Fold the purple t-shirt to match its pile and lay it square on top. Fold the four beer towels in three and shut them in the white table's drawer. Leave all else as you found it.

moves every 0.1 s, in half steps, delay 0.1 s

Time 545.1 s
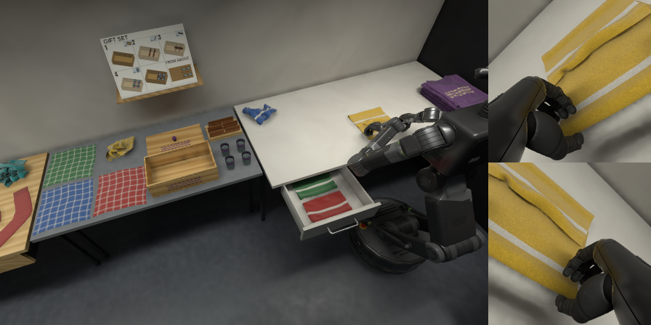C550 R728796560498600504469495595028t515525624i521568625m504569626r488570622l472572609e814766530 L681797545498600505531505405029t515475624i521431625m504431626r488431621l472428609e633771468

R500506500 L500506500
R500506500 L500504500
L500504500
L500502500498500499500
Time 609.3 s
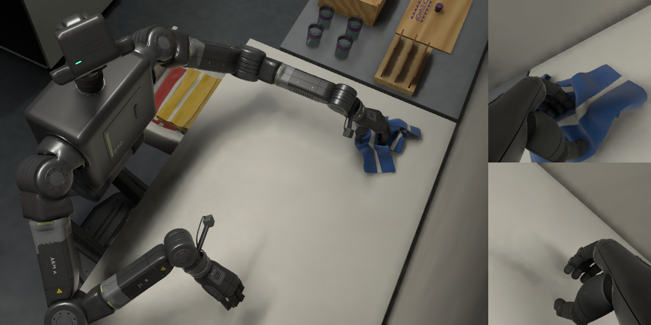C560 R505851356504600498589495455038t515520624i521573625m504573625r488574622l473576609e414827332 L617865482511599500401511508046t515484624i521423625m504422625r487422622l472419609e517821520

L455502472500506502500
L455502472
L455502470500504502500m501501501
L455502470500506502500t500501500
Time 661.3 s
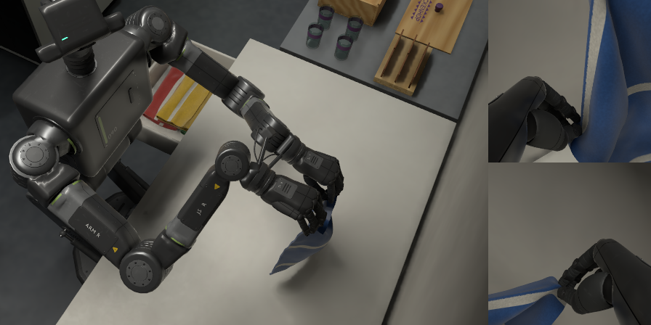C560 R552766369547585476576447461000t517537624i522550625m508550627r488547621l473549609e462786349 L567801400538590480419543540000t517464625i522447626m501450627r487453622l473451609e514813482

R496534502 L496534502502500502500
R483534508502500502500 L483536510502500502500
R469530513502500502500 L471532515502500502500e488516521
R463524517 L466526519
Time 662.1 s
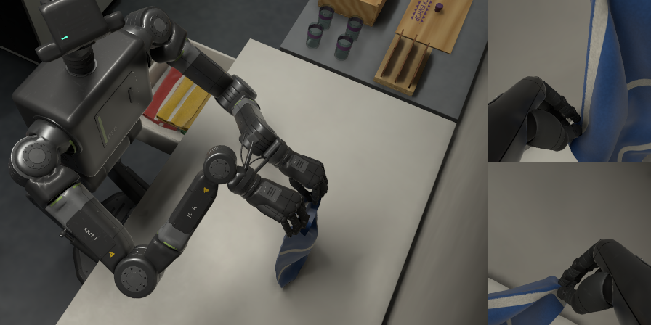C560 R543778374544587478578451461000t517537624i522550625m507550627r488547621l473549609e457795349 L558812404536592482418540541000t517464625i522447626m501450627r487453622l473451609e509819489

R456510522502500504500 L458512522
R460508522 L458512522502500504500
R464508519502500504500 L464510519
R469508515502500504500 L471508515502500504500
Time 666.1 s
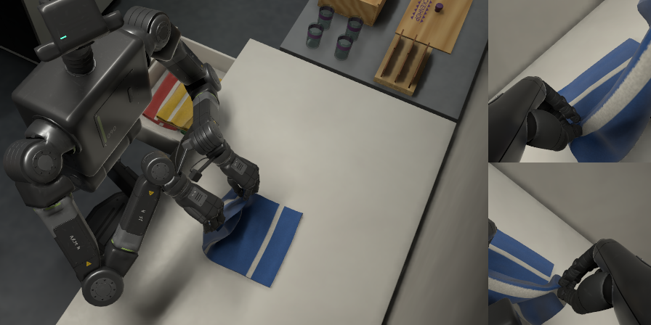C560 R496825394517598492588481456000t517537625i522550625m507550626r488547621l473549609e431822351 L517851425511599494411512544000t517464625i522447626m502451626r487453622l473451609e484835512

R470548497503500508500 L488516505502500504500
R472550497503500508500 L488516505502500504500
R473552494505500508500 L488514505502500504500
R475552492505500508500 L490512505502500504500
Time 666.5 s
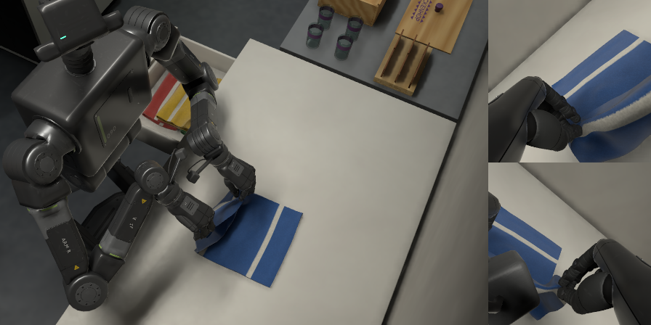C560 R489836393511599494588487455000t517536625i522550625m507550626r488547621l473549609e422825349 L514855426508600496411509544000t517464625i522447626m502451626r487453622l473451609e482836513

R479552492505500508500 L492512505502500504500
R481552490503500506500 L492510505502500504500
R483546489503500506500e463496485 L494508503
R487538491e473494486 L496508502500500502500
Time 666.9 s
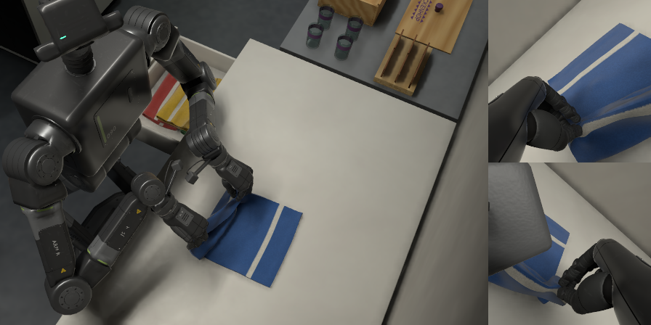C560 R485847391507600497589493455000t517536625i522550625m507550626r488547621l473549609e411826347 L512857427506600498411506545000t517464625i522447626m502451626r487453622l473451609e480836514

R491528493502500504500 L498506502500500502500
R493520493 L498502502
R498510496 L500500500
L500500500
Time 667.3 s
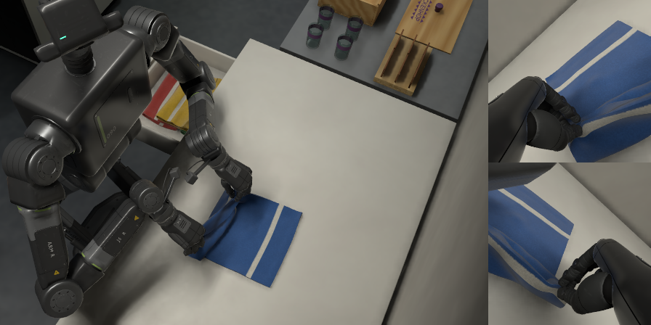C560 R482853390504600498589495455000t517536625i522550625m507550626r488547621l473549609e407825345 L511858428505600498411505545000t517464625i522447626m502451626r487453622l473451609e480836515

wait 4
R504498500 L502500500
hold
hold
hold
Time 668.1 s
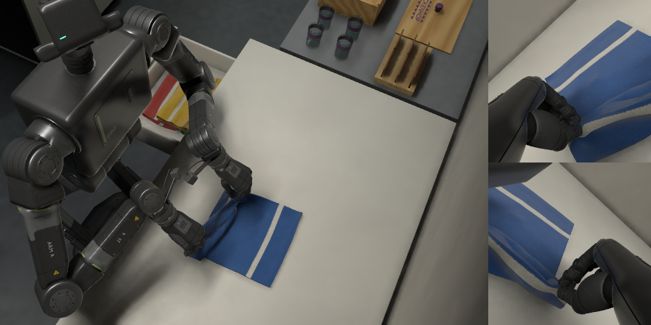C560 R483853390504600498589495455000t517536625i522550625m507550626r488547621l473549609e407825345 L512858428505600498411505545000t517464625i522447626m502451626r487453622l473451609e480836515

Rt502532485i498485493m498490494r499503501l499502500 Lt502467484i498519492m503509495r500498500l499498500
Rt500514494i499502499m497502498r499508501l498510501 Lt500485493i499502498m502497498r499489501l498492501
Rt499492499i500517500m498516499r499518501l498522501 Lt499507499i500486500m502482500r499479501l498480501
Rt499484500i501521500m498521500r500522501l500520500 Lt498516500i501481499m501481500r499477500l500479500
Rt499479501i501520499m498519500r501515500l501513499 Lt498519501i501481499m502486499r501484499
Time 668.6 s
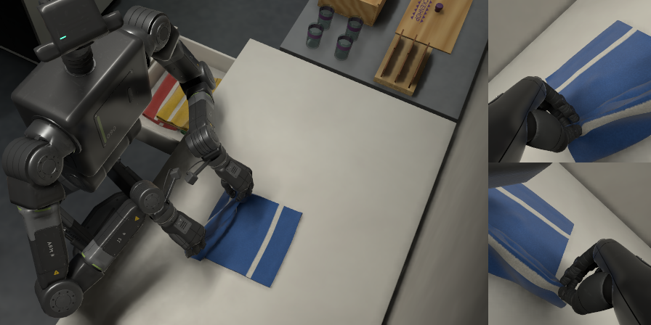C560 R483853390505600498589495455001t516539623i520556625m505554625r487555622l471559610e407825345 L512858428505600498411505545004t517463624i520444626m503444626r486442622l471442610e480836515

Rt499488501i500510500r501509499l501508499 Lt499512500i500489499m501490499l501492499
Ri500503500m499504500r500505499l501505500 Lt500504500i500497500l501495499
Rl501503500 Lm500497500
Rr500502500 Lt500499500
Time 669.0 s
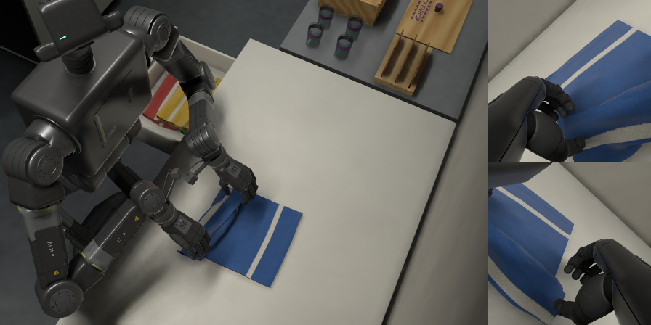C560 R483853390504600498589495455038t515520624i521574625m504573625r488572622l472575609e407825345 L512858428505600498411505545039t515480624i521426625m505427625r487427621l472426609e480836515

hold
hold
hold
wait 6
R502492502 L502490500
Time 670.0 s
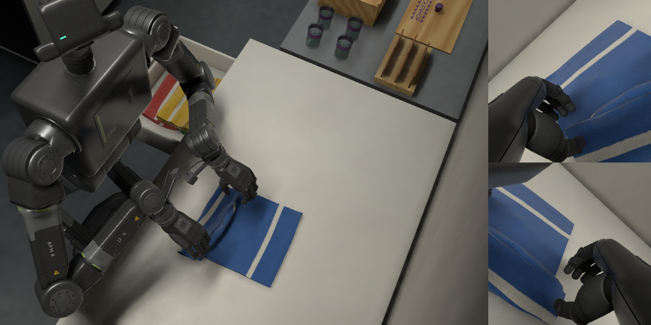C560 R483853390504600498589495455038t515520624i521573625m504573625r488574622l473575609e407825345 L512858428505600498411505545038t515480624i521427625m504427625r487427621l473424609e480836515

R502484502 L502480500500500502500
R504474500500500502500 L504468500
R508468497 L506462499502502502500
R512470497502498502500 L510464499
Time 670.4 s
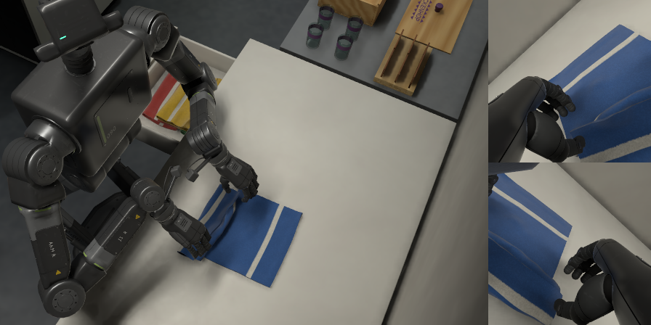C560 R483849390504600498589496455038t515520624i521573625m504573625r488574622l473575609e408825345 L512854428504600498411504545038t515480624i521427625m504427625r487427621l473424609e481836513

R518478496 L514470499
R525488492500500502500 L518482498500500502500
R531496491 L526490496
R539500488 L534494493502500502500e523490492
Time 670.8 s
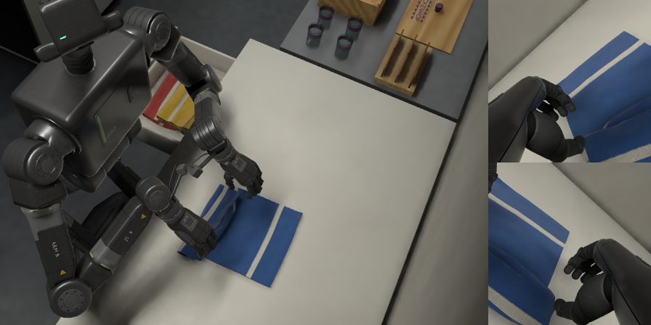C560 R488845388503600499589497455038t515520624i521573625m504573625r488574622l473575609e413824345 L515849427503600498411503545038t515480624i521427625m504427625r487427621l473424609e484835511

R547500484 L537496491e525490490
R555500481 L541496490e523490490
R557500481 L543498490
R559502481500500500500 L545496490
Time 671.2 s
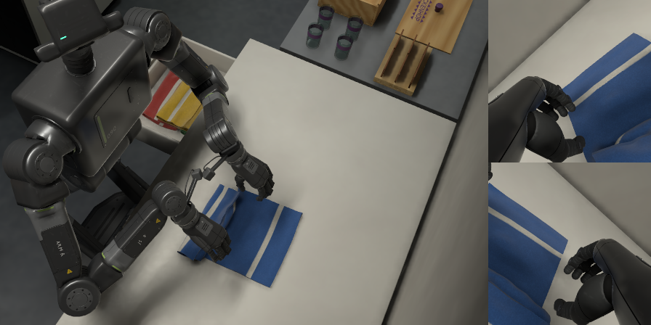C560 R498846385502600499589497455038t515520624i521573625m504573625r488574622l473575609e418823345 L523848425502600499411502545038t515480624i521427625m504427625r487427621l473424609e489833508

R557502481 L545498490
R554502479e532488499 L543498488
R550502479e528486498 L541498488
R547504482 L539500490
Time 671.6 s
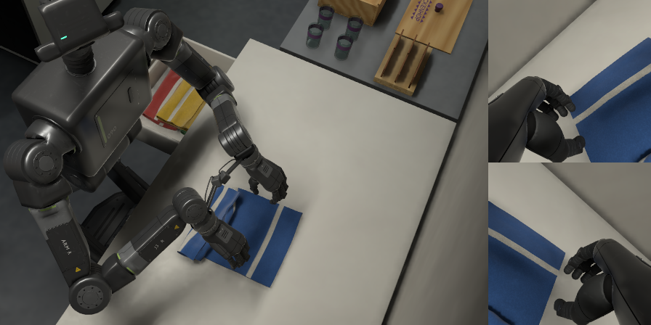C560 R510847381502600499589498455038t515520624i521573625m504573625r488574622l473575609e425821346 L532848423502600499411502545038t515480624i521427625m504427625r487427621l473424609e493831506

R545506482 L537504491
R543512482 L535510491
R543514482 L535510491
R543518482 L537514491
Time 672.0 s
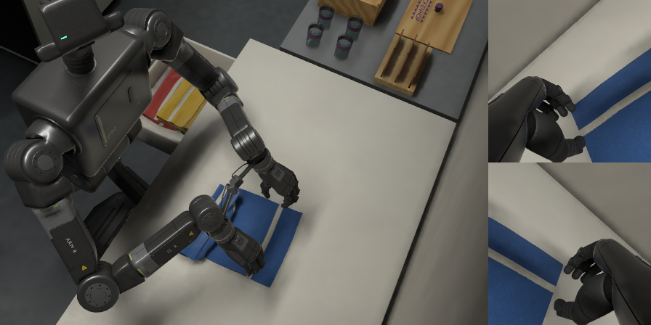C560 R519849377502600499589498455038t515520624i521573625m504573625r488574622l473575609e430819347 L541850421502600499411502545038t515480624i521427625m504427625r487427621l473424609e496830504

R543518482 L535516489
R535518485 L531516491
R529514485 L526512494
R521510490 L518510494
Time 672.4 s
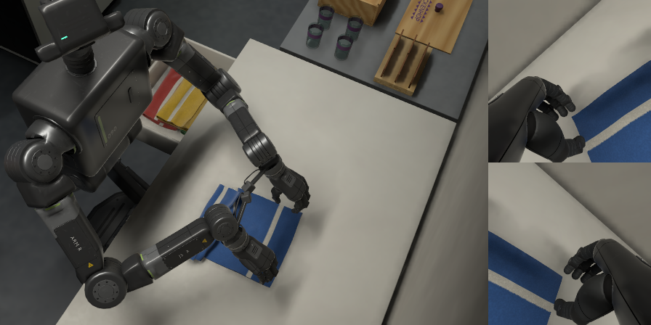C560 R528853374502600499589498455038t515520624i521573625m504573625r488574622l473575609e435819349 L548853419502600500411502545038t515480624i521427625m504427625r487427621l473424609e498829501

R514506495500500500500 L512506497
R506504497
L500498500
hold
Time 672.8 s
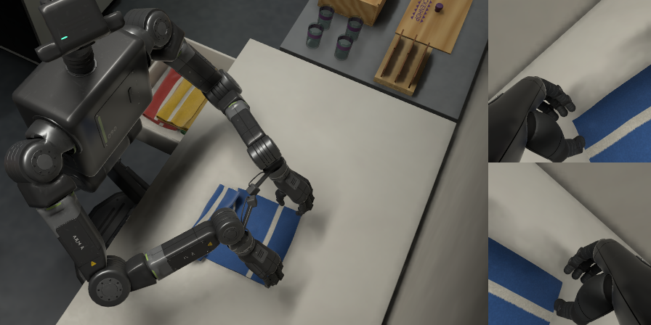C560 R531855372502600499589498455038t515520624i521573625m504573625r488574622l473575609e436818350 L551855418502600499411502545038t515480624i521427625m504427625r487427621l473424609e499828500

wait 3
R496498500 L496496500
hold
R496496500
hold
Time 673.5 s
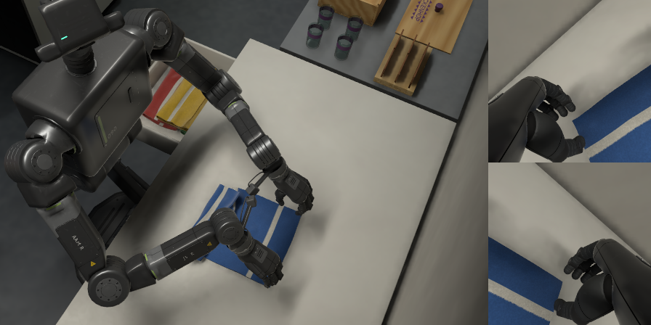C560 R530855372502600499589498455038t515520624i521573625m504573625r488574622l473575609e436818350 L550855418502600499411502545038t515480624i521427625m504427625r487427621l473424609e499828500

hold
hold
R502506500500498500500 L502506500500498500500
R504514498 L504514500500496500500
R504524498500496498500 L506524497500496502500
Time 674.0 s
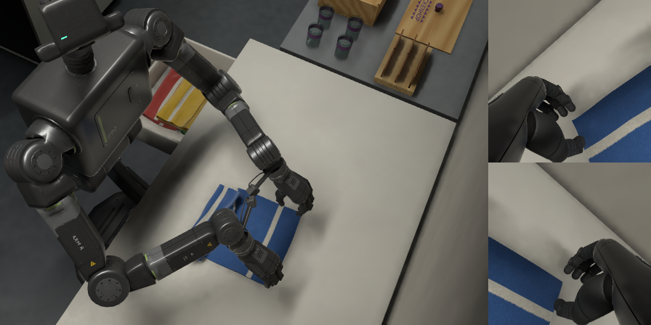C560 R531856372502600499590498456038t515520624i521573625m504573625r488574622l473575609e436818350 L551856418502600499411502545038t515480624i521427625m504427625r487427621l473424609e498828500

R504530496500496498500 L506530497500496500500
R502534496500496500500 L504534498500494500500
R502534498 L502534500
R500528502e498504502 L500528500498496500500
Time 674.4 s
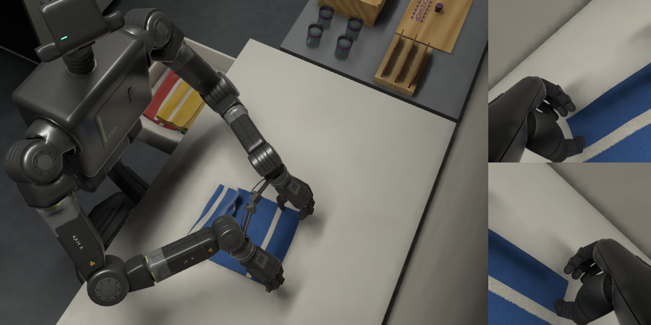C560 R532862371502600499591498458038t515520624i521573625m504573625r488574622l473575609e435820351 L552862417501600500409501541038t515480624i521427625m504427625r487427621l473424609e497830499

R500520502 L498522500
R498508500 L498510500
hold
R498498500
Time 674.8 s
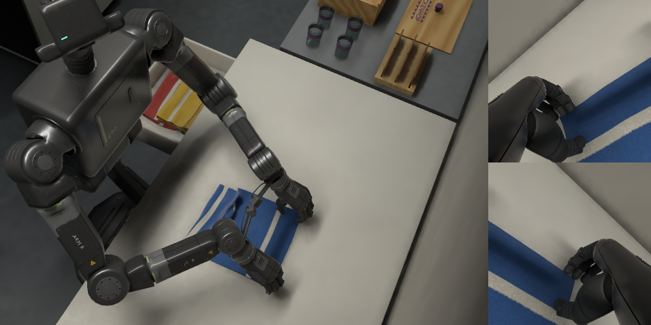C560 R532866372502600499591498458038t515520624i521573625m504573625r488574622l473575609e435820351 L552866417501600499408502540038t515480624i521427625m504427625r487427621l473424609e495831499

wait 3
R498502500 L498502500
R498504500 L498504500
R498506502 L498506500
R498506502 L498504500
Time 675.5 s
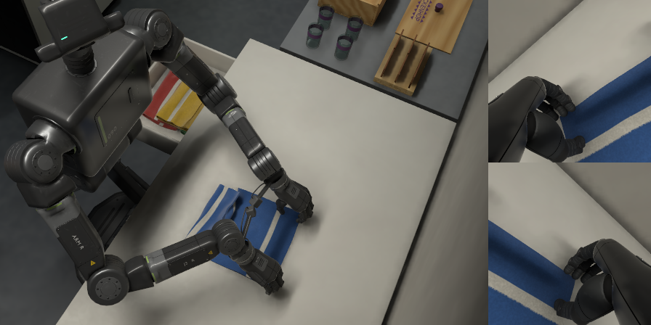C560 R532867371502600499591498458038t515520624i521573625m504573625r488574622l473575609e435821352 L552867417501600499408502540038t515480624i521427625m504427625r487427621l473424609e495831499

R498506502 L498504502
R498504500 L498506502
R498506500t501501500
Lm499500500
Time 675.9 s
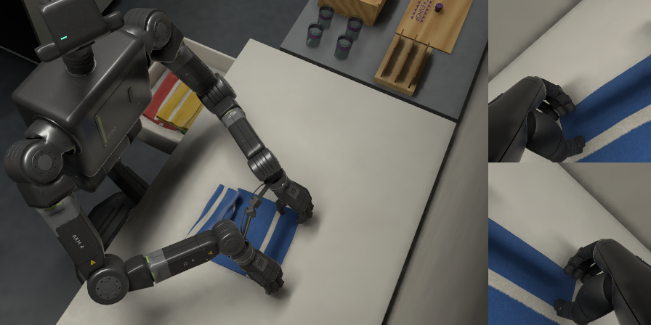C560 R532868372502600499591498458038t514520624i521573625m504573625r488574622l473575609e435821352 L552868417502600499408502540038t515479624i521427625m504427625r487427621l473424609e495831499

L500506500
hold
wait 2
Rt501505500i500496500m500495500r500495500l500496500 Lt500496500i500505500m500504500r500505500l500506500
hold
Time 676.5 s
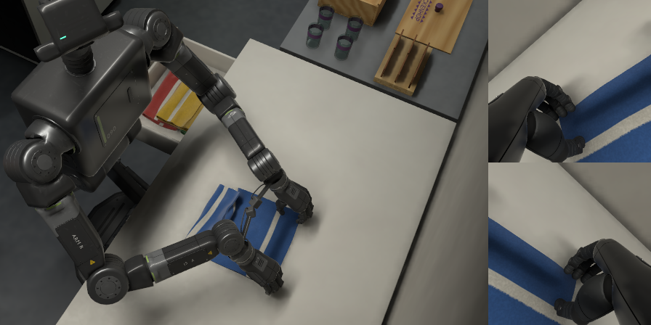C560 R532868372502600499591498458038t514520624i521573625m504573625r488574622l473575609e435821352 L552868417501600499408502540038t515480624i521427625m504427625r487427621l473424609e495831499

Ri500496500m500495500r500495500l500496500 Lt500496500i500505500m500504500l500506500
Rt500504500i500496500m500495500r500495500l500495500 Lt500496500i500505500m500504500r500505500l500505500
Rt500504500i500496500m500495500r500495500l500495500 Lt500496500i500505500m500504500l500505500
Rt500504500i500496500m500495500r500495500l500495500 Lt501496500i500506500m500504500r500504500l500505500
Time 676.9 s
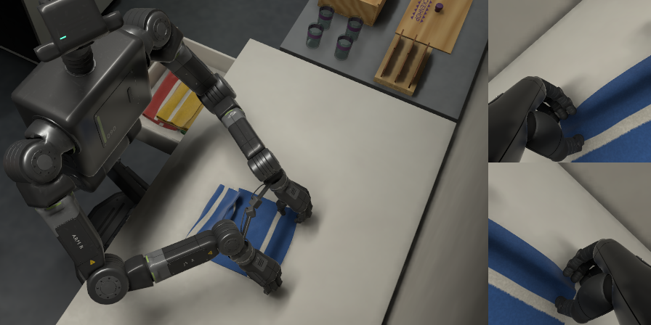C560 R532868372502600499591498458028t515524624i521568625m504567625r488567622l472569609e435821352 L552868417502600499408502540029t514476624i521433626m504432625r487433621l473432609e495831498

Rt500505500i500496500m500495500r500495500l500495500 Lt501495500i500506500m500504500r500505500l500504500
Rt501505500i500496500m500495500r500495500l500494500 Li500506500m500504501l500504500
Rt501505500i500496500m500495500r500495500l500494500 L498506502t500495500i500506500m500504501r500505500l500504500
Rt501506500i500496500m500495500r500495500l500494500 Lt500495500i500506500m500505500r500505500l500504500
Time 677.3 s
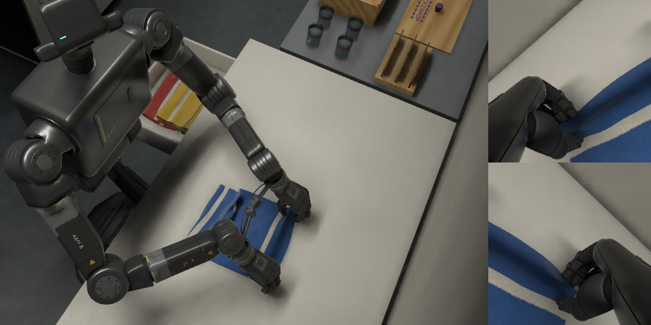C560 R532868372502600499591498458019t515528625i521563625m504560625r488560622l472562609e435821352 L552868417502600498408502540019t515473624i521440626m504437625r487439621l473438609e495831498

Rt500506500i500496500m500495500r500495500l500494500 L498506502t500495500i500507500m500506500r500505500l500504500
Rt500506500i500495500m500495500r500495500l500494500 Lt500495500i500507500m500506500r500505500l500504500
Rt500506500i500495500m500494500r500495500l500494500 Lt500494500i500508499m500505500r500505500l500504500
Rt500507499i500495500m500494499r500494500l501494500 L498506502502500500500t500494500i500508498m500506500r500505500l500504500
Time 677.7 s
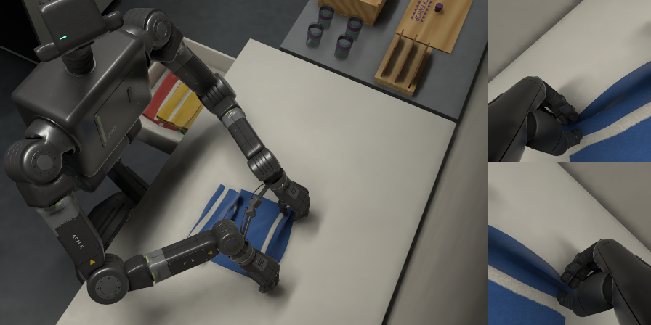C560 R532868372502600499591498458009t515532625i521558625m504555626r487554622l472555610e435821352 L552868417502600498408502540010t515469625i521446627m504443626r487445622l473443609e495831499

Rt500508499i500495500m500494499r500494500l501495500 Lt500497499i500507498m500507499r500505500l500504500
Rt500503499i500494500m500494499 Lm500507499r500505500l500504500
Ri500493499 Lm500507499r500505500l500504500
Ri500492498 Lt501488497i499505498m501503498r500503500l500504500
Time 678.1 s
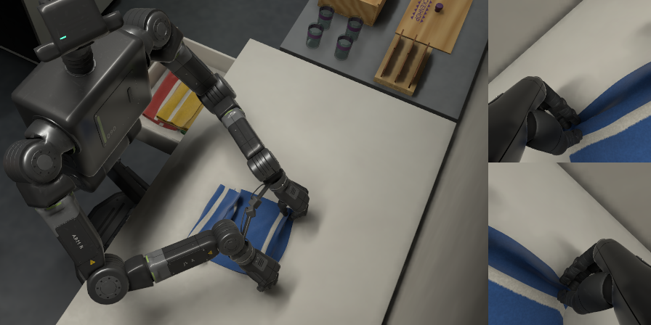C560 R532868372502600499591497458004t515533625i521554626m503551626r487548622l473549610e435821352 L552868417502600499409502540005t515469625i521450625m503448626r487451622l473448609e495831499

Rt502518495i499492497m501495498r500499500 Lt503474492i499511495m501505496
Rt503532488i499486494m501493496 Lt504462484i498518491m501508494
Rt505541481i498481491m502490494 Lt505461482i498520491m501510495
Rm502489494 Lm501509495
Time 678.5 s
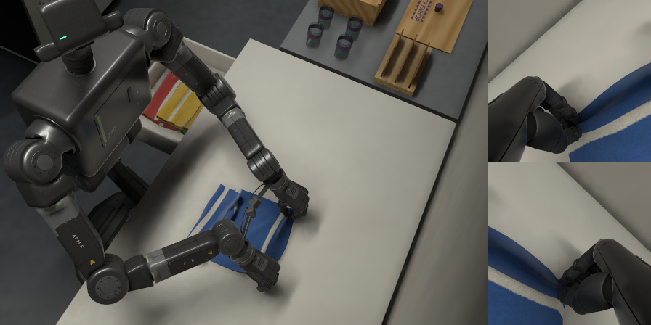C560 R532868372502600499591497458000t516535625i522551626m503550626r487547622l473549610e435821352 L552868417502600499408502540001t515465625i522450625m504449625r487453622l473451609e495831499

hold
Ri497480490 Lt505462482i498520490m500509495
Rt503538481 L500508502
Li498521490
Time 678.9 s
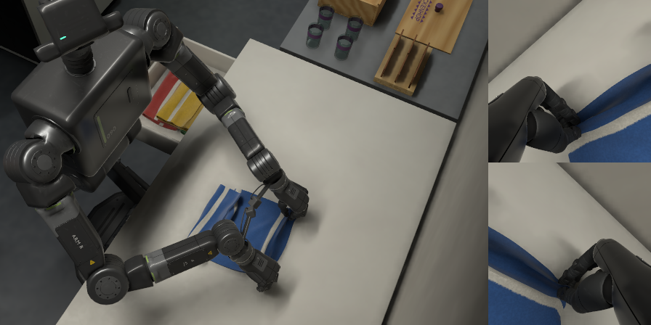C560 R532868371502600499591497458000t517536625i522551626m508551627r487547622l473549610e435821352 L552868417502600499409502540000t515465625i521450626m504450625r487453622l473451609e495831499

L500506502m501510495
hold
hold
hold
hold
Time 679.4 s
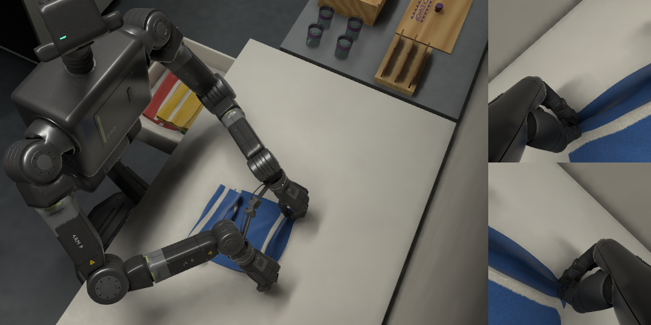C560 R532868371502600499591497458000t517536625i522551626m508551627r487547622l473549610e435821352 L552868417502600499409502540000t515465625i521450625m507450625r487453622l473451609e495831498

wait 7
R498496500500502498500 L500498500500502500500
R498486502 L500486498500502498500
R496470502498504496500 L502470496497504494500
R496454500497506494500 L503454494497506492500
R496442500495504490500 L505442492497506490500
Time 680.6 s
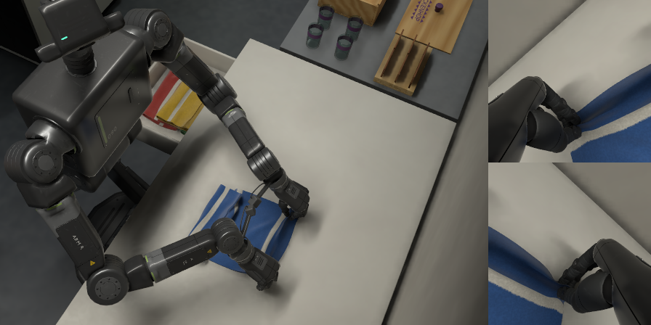C560 R532865372504600498590496457000t517536625i522551626m508551627r487547622l473549610e434821352 L552865417503600498409504542000t515465625i521450625m507451625r487453622l473451609e495831499

R498434498495502490500 L507434487495504490500
R503430494495502490500 L511430485495502490500
R509432487495500490500 L513432483495502488500
R515434483495500488500e510476481 L514432481495500488500
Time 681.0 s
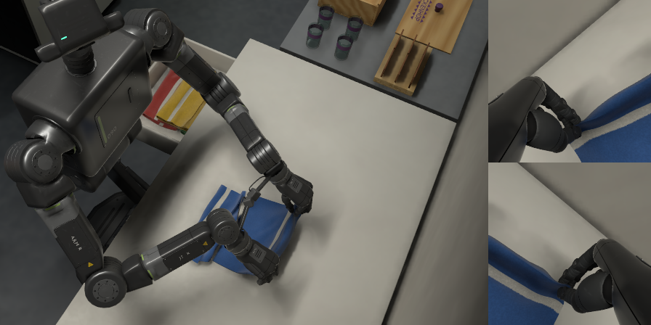C560 R532852371510599495589489455000t517537625i522552626m508551627r487547622l473549610e434819350 L554852414510599495411511544000t515465625i521450626m507451625r487453622l473451609e498829498

R518434478493500489500 L516434478493500489500
R520432476493500489500 L518432478493500489500
R522434476495500490500 L518434480495500490500
R522434476495500490500 L518434480495500490500e526476478
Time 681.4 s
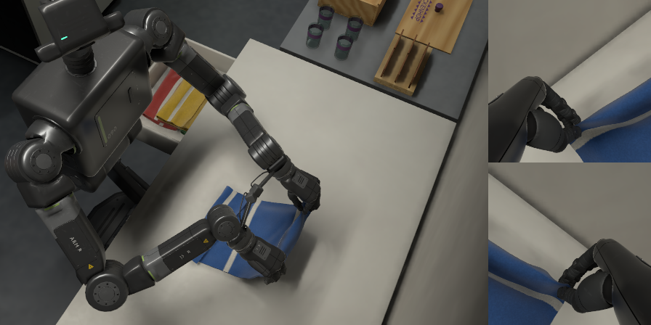C560 R536839366518598491587480456000t517537625i522552626m508552627r487547622l473549610e437815346 L559839409518598491413520544000t515465625i521450626m507451625r487453622l473451609e502826494

R520434478495500490500 L520434478495500490500
R520434478495500488500 L520436478495500490500
R520436478495500490500 L520436480495500490500
R520436478495500490500 L520436480495500490500
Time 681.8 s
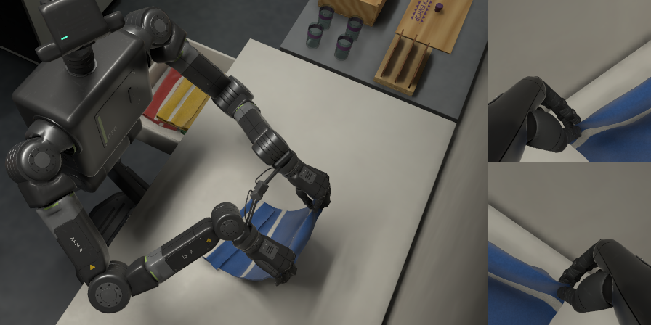C560 R541825361525596488586472456000t517537625i522552626m508552627r487547622l473549610e440810344 L563825405525596488414528543000t515465625i521450626m507451625r487453622l473451609e507821488

R522434478495500490500 L522436480495500490500
R522438480495500492500e519468488 L522436478495500490500
R522436478495500492500 L524436478495500492500
R522436478495500490500 L524438478495500492500
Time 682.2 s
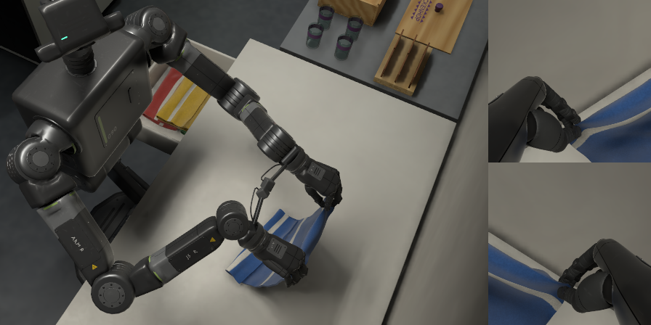C560 R547812356531594485584465457000t517537625i522552626m509552627r487547622l473549610e444804342 L569812400531594485416535542000t515465625i521450626m507451625r487453622l473451609e511816483

R522436478495500490500 L524436478495500490500e524462476
R522436478495500492500 L522436478495500490500e533450487
R524436480497500492500 L522436480495500492500e533446489
R524436480497500492500 L524436480495500492500e524452482
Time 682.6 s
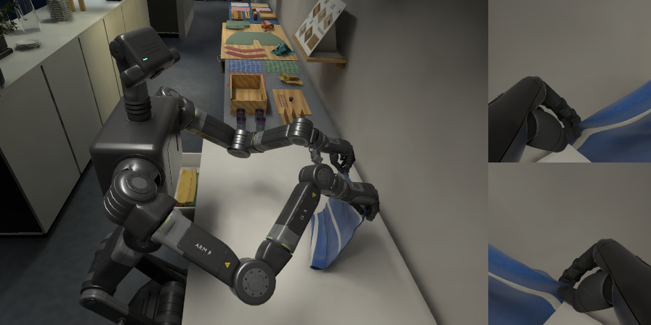C538 R593661407541591502591459504000t517537625i522552626m509552627r487547622l473549610e507659348 L591661456540591502409541496000t515465625i521450626m507451625r487453622l473451609e500668501

R531438494500500489500 L531438494500500491500e528452497
R532436492500500489500 L532436492500500491500e528446502
R530438492500500491500 L531436494500500491500e526448496
R531436494500500491500m496486492 L531436494500500491500
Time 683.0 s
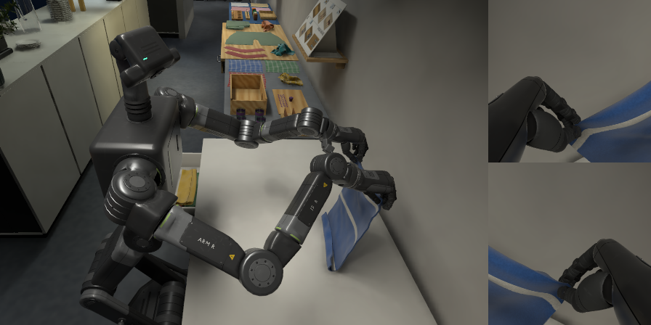C538 R600648406546589502589454503000t517537625i522552626m509552628r487547622l473549610e511652350 L598648455546589502411546496000t515465625i521450626m507451625r487453622l473451609e506658501

R531436494500500491500 L531438494500500491500
R531436494500500491500 L533438495500500489500
R531438494501500492500 L531438494500500489500
R528446495501500492500 L526444496501500492500
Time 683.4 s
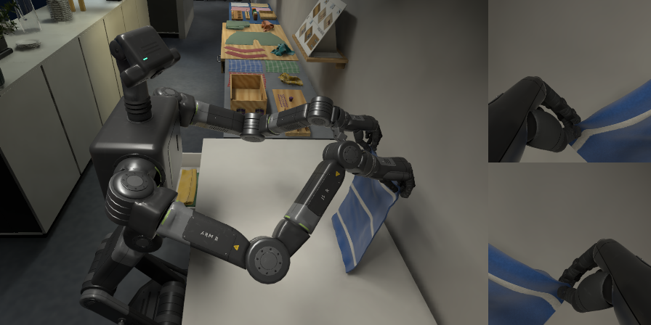C538 R608635405551586502586449504000t517538625i522552626m509552628r487547622l473549610e514645352 L606635454551586502414551496000t515464625i521449626m507451625r487453622l473451609e511649497

R521454496501500492500 L521454496501500494500
R515466496 L517466497500500496500
R510474498500500496500 L512474499500500496500
R504484500 L503484499
